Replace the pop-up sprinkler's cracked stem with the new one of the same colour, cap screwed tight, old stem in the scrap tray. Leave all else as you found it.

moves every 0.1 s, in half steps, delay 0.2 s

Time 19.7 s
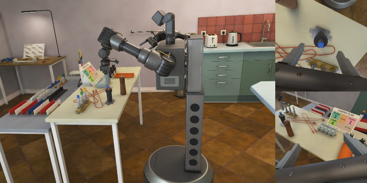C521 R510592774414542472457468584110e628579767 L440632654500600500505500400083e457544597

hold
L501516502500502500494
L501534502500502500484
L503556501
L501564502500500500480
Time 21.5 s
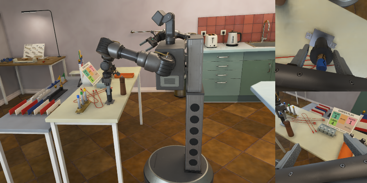C521 R510592774414542472457468584110e628579767 L440654655499600500504500400060e452558600

hold
L499500498500500500460
L499500498500500500460
L500500500500500500460
hold
L502500499500500500460
L502500499500500500490
L502500499500500500490
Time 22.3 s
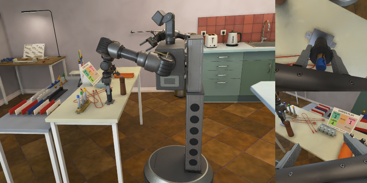C521 R510592774414542472457468584110e628579767 L440654654499600500505500400047e452558599

L502500499500500500490
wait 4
L502500499500478500500
L502498499500452500500
L500498500502420499500
L497496499502394499500
L499496498502380499500
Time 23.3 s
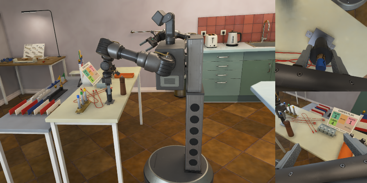C521 R510592774414542472457468584110e628579767 L440654655499600500533500406047e451559599

L499496498502380499500e495510494
L499494498502382499500
L500494496500382500500e500494496
L500494496500384500500
R501498497 L502494495500382500500e500494496
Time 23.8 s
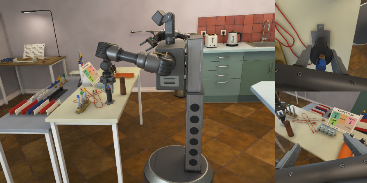C521 R510592774414542472457468584110e628579767 L440654655500600500598500482047e450563598

L502494495500382500500e500496496
R503498496 L503494496500384500500e501494497
L505496496500384500500e498502496
L505496496500382500500e501494497
L505494497500384500500e502492499
